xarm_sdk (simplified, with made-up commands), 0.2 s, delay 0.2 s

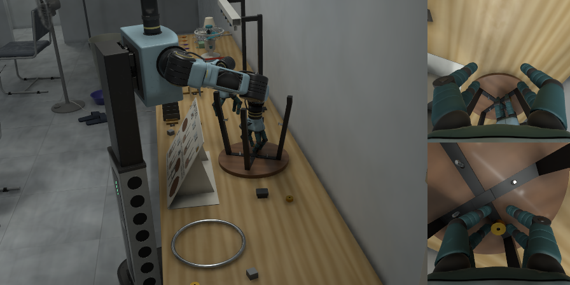R 433 -30 46, -9 -3 -100, -39 92 0, 23, tips 19 -19 131, 19 20 131, -19 20 131, -19 -22 131. L 394 148 145, 0 0 -100, 100 9 0, 70, tips 18 43 131, 19 -43 131, -19 -43 131, -19 43 131. Base. Camera -382 -1700 1025, 32 83 -46, 92 -38 -5
right.set_servo_cartesian([433.4, -30.4, 46.1, 179.8, -5.4, -156.9])
right.set_gripper_position(174)
right.move_thumb(18.5, -19.4, 130.7)
right.move_index(18.6, 19.6, 130.9)
right.move_middle(-18.6, 20.3, 131.0)
right.move_ring(-18.6, -21.7, 131.0)
left.set_servo_cartesian([394.1, 148.0, 144.6, -180.0, -0.1, 95.1])
left.set_gripper_position(530)
left.move_thumb(18.2, 43.2, 130.9)
left.move_index(18.6, -42.7, 131.2)
left.move_middle(-18.6, -42.9, 131.2)
left.move_ring(-18.6, 42.6, 130.9)
base.move(0.0, 0.0, 0.0)

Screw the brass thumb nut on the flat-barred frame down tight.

right.set_servo_cartesian([448.6, -41.2, 46.7, 179.8, -5.4, -93.4])
right.set_gripper_position(168)
right.move_thumb(18.5, -17.5, 130.8)
right.move_index(18.6, 18.0, 130.8)
right.move_middle(-18.6, 17.4, 130.9)
right.move_ring(-18.6, -19.8, 130.5)
left.set_servo_cartesian([394.3, 148.1, 144.5, -180.0, -0.2, 95.1])
left.set_gripper_position(534)
left.move_thumb(18.2, 43.4, 130.9)
left.move_index(18.6, -42.6, 131.1)
left.move_middle(-18.6, -43.2, 131.2)
left.move_ring(-18.6, 42.6, 130.8)
base.move(-0.1, -0.1, 0.0)
